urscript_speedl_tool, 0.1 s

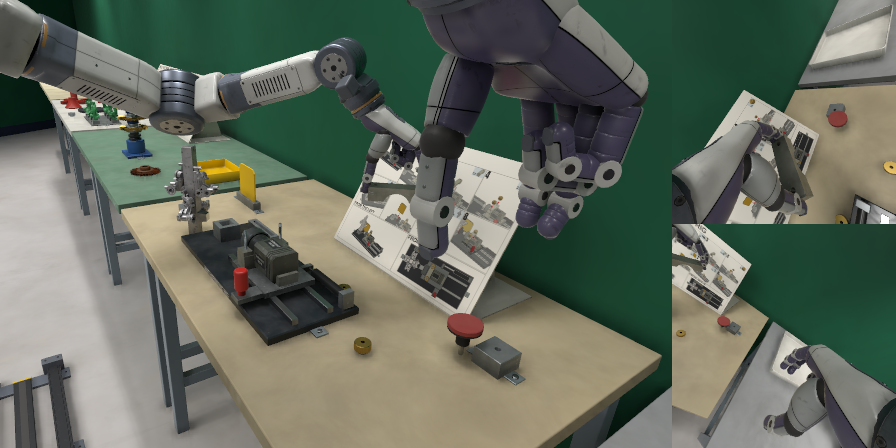R 96 100 252, 0 100 0, 87 0 49, 71, tips 15 4 124, 23 90 126, 6 90 125, -10 41 66, -22 39 59. L 111 238 743, 0 100 0, -100 0 10, 91, tips 14 5 124, 24 -101 125, 6 -101 125, -10 -43 56, -22 -42 51. Base. Camera 466, 1 38 92, 100 -4 0

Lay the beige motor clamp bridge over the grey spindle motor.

speedl(in_tool([0.000, 0.000, 0.000, 0.00, 0.00, 0.00]), a=5) # right
rq_move(66) # right
set_thumb([0.000, 0.000, 0.000]) # right
set_index([0.000, 0.000, 0.000]) # right
set_middle([0.000, 0.000, 0.000]) # right
set_ring([0.000, 0.000, 0.000]) # right
set_little([0.000, 0.000, 0.000]) # right
speedl(in_tool([-0.027, 0.105, 0.026, 0.00, 0.00, -0.31]), a=5) # left
rq_move(53) # left
set_thumb([0.000, 0.000, 0.000]) # left
set_index([0.000, 0.000, 0.000]) # left
set_middle([0.000, 0.000, 0.000]) # left
set_ring([0.000, 0.000, 0.000]) # left
set_little([0.000, 0.000, 0.000]) # left
set_base([0.000, 0.000, 0.00])
